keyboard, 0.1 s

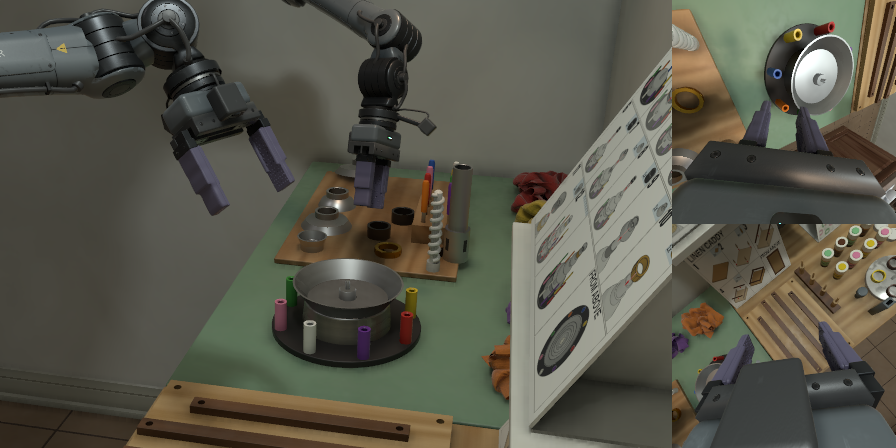R -90 364 950, 49 77 -42, -65 0 -76, 94. L 70 550 1398, -9 91 -40, -51 -39 -76, 37. Camera 1561, 1 39 92, 100 -2 0

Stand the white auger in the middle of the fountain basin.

L> d10 r7 w6 i2 e7 l2 z9
